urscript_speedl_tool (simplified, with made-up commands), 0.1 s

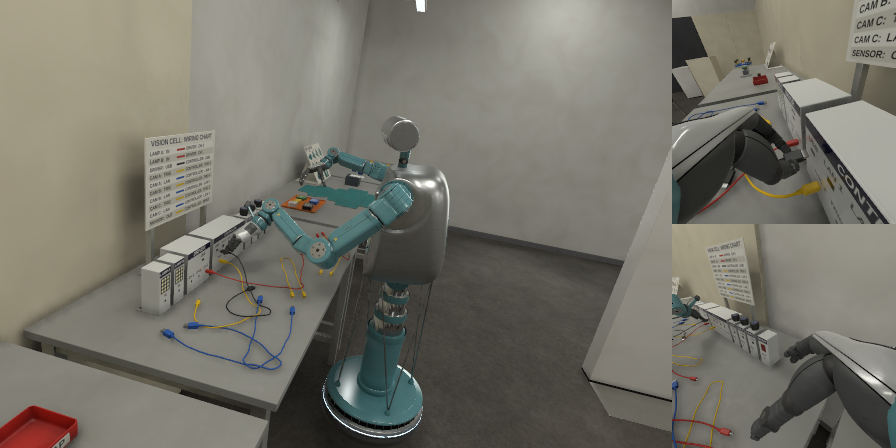R -52 462 2025, 9 74 -66, -99 0 -13, 96, tips 15 -12 123, 21 106 124, 4 106 125. L -311 597 1340, -56 83 2, 12 6 99, 4, tips 16 -33 124, 16 -60 125, 6 -45 63. Base. Camera 694, 5 31 95, 99 -14 0

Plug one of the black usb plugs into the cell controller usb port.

right: speedl(in_tool([0.000, 0.000, 0.000, 0.00, 0.00, 0.00]), a=5)
right: rq_move(0)
right: set_thumb([0.000, 0.000, 0.000])
right: set_index([0.000, 0.000, 0.000])
right: set_middle([0.000, 0.000, 0.000])
left: speedl(in_tool([0.000, 0.000, 0.000, 0.00, 0.00, 0.00]), a=5)
left: rq_move(255)
left: set_thumb([0.000, 0.000, 0.000])
left: set_index([0.000, 0.000, 0.000])
left: set_middle([0.000, 0.000, 0.000])
set_base([0.000, 0.000, 0.00])
